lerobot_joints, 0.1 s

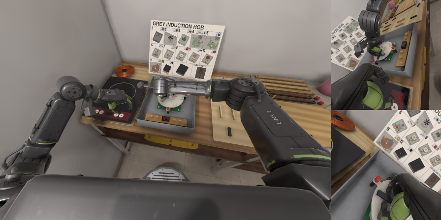R joints 79 7 -99 82 38 -78 94, 557 38 41, 7 -1 -100, 99 -15 7, 14, tips 17 25 106, 18 66 108, 6 42 71, -10 41 62, -22 40 56. L joints 18 47 -8 125 71 -85 -16, 399 224 108, 3 -1 -100, -59 81 -3, 37, tips 15 -21 124, 23 -73 125, 7 -72 125, -10 -40 66, -22 -39 60. Torso joints 443. Base. Head 3 55. Camera 95 6 551, 57 3 -82, 5 -100 0
{"right_j1.pos": 79.3, "right_j2.pos": 6.7, "right_j3.pos": -98.8, "right_j4.pos": 82.0, "right_j5.pos": 38.5, "right_j6.pos": -78.5, "right_j7.pos": 94.4, "right_grip.pos": 15, "right_thumb_x.pos": 17.5, "right_thumb_y.pos": 25.2, "right_thumb_z.pos": 106.1, "right_index_x.pos": 17.6, "right_index_y.pos": 66.3, "right_index_z.pos": 107.8, "right_middle_x.pos": 6.4, "right_middle_y.pos": 42.4, "right_middle_z.pos": 71.4, "right_ring_x.pos": -9.9, "right_ring_y.pos": 40.9, "right_ring_z.pos": 62.3, "right_little_x.pos": -21.7, "right_little_y.pos": 39.7, "right_little_z.pos": 56.1, "left_j1.pos": 18.0, "left_j2.pos": 47.3, "left_j3.pos": -7.5, "left_j4.pos": 124.6, "left_j5.pos": 71.1, "left_j6.pos": -85.2, "left_j7.pos": -15.7, "left_grip.pos": 38, "left_thumb_x.pos": 14.9, "left_thumb_y.pos": -20.7, "left_thumb_z.pos": 124.3, "left_index_x.pos": 23.2, "left_index_y.pos": -72.7, "left_index_z.pos": 125.4, "left_middle_x.pos": 6.6, "left_middle_y.pos": -72.3, "left_middle_z.pos": 124.8, "left_ring_x.pos": -10.3, "left_ring_y.pos": -40.1, "left_ring_z.pos": 65.8, "left_little_x.pos": -21.7, "left_little_y.pos": -38.8, "left_little_z.pos": 59.5, "t1.pos": 442.5, "forward.pos": 0.0, "left.pos": 0.0, "turn_left.pos": 0.0, "pan.pos": 2.8, "tilt.pos": 54.8}

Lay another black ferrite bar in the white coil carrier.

{"right_j1.pos": 79.7, "right_j2.pos": 6.8, "right_j3.pos": -98.5, "right_j4.pos": 82.3, "right_j5.pos": 38.7, "right_j6.pos": -78.8, "right_j7.pos": 94.2, "right_grip.pos": 17, "right_thumb_x.pos": 17.5, "right_thumb_y.pos": 23.7, "right_thumb_z.pos": 106.9, "right_index_x.pos": 17.7, "right_index_y.pos": 67.0, "right_index_z.pos": 107.2, "right_middle_x.pos": 6.5, "right_middle_y.pos": 43.4, "right_middle_z.pos": 74.4, "right_ring_x.pos": -9.9, "right_ring_y.pos": 41.6, "right_ring_z.pos": 63.7, "right_little_x.pos": -21.7, "right_little_y.pos": 39.7, "right_little_z.pos": 58.1, "left_j1.pos": 18.0, "left_j2.pos": 47.3, "left_j3.pos": -7.5, "left_j4.pos": 124.6, "left_j5.pos": 71.1, "left_j6.pos": -85.2, "left_j7.pos": -15.7, "left_grip.pos": 38, "left_thumb_x.pos": 14.9, "left_thumb_y.pos": -20.8, "left_thumb_z.pos": 124.0, "left_index_x.pos": 23.2, "left_index_y.pos": -73.3, "left_index_z.pos": 125.3, "left_middle_x.pos": 6.7, "left_middle_y.pos": -72.4, "left_middle_z.pos": 124.8, "left_ring_x.pos": -10.3, "left_ring_y.pos": -40.0, "left_ring_z.pos": 65.7, "left_little_x.pos": -21.4, "left_little_y.pos": -38.7, "left_little_z.pos": 59.6, "t1.pos": 442.5, "forward.pos": 0.0, "left.pos": 0.1, "turn_left.pos": 0.0, "pan.pos": 2.8, "tilt.pos": 54.8}
